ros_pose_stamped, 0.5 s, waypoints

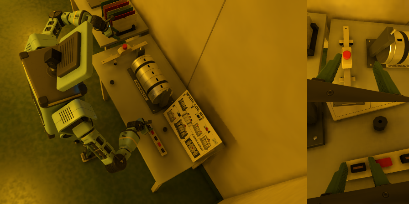R 449 -339 36, 63 0 -78, 1 -100 0, 42. L 502 289 329, 63 -11 -77, -18 -98 0, 65. Base. Camera 3 -855 1826, 28 34 -90, 87 -48 9
right_pose: {position: {x: 0.4492, y: -0.3392, z: 0.0356}, orientation: {x: 0.942, y: 0.004, z: 0.335, w: 0.001}}
right_gripper: {position: 0.0425}
left_pose: {position: {x: 0.5024, y: 0.2891, z: 0.3291}, orientation: {x: 0.936, y: -0.088, z: 0.339, w: 0.030}}
left_gripper: {position: 0.0645}
base: {forward: 0.0000, left: 0.0000, turn_left: 0.000}

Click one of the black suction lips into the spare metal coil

right_pose: {position: {x: 0.4489, y: -0.3390, z: 0.0359}, orientation: {x: 0.942, y: 0.005, z: 0.335, w: 0.001}}
right_gripper: {position: 0.0000}
left_pose: {position: {x: 0.5024, y: 0.2891, z: 0.3289}, orientation: {x: 0.936, y: -0.088, z: 0.339, w: 0.030}}
base: {forward: -0.0001, left: 0.0002, turn_left: 0.000}
